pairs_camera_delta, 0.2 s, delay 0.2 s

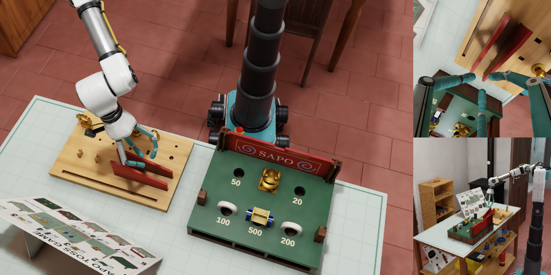R -179 60 1236, 29 58 76, 30 -81 50, 28, tips 0 -20 199, 18 10 199, -18 10 200. Base. Camera 1241, 2 -53 -85

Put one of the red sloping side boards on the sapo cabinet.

position x=-38 y=+21 z=+26 rotation rx=-1.4 ry=+2.2 rz=-1.4 thumb thumb_x=+0 thumb_y=+0 thumb_z=+0 index index_x=-1 index_y=+0 index_z=+0 middle middle_x=+0 middle_y=+0 middle_z=+0 | base forward=+0 left=+0 turn_left=+0.0
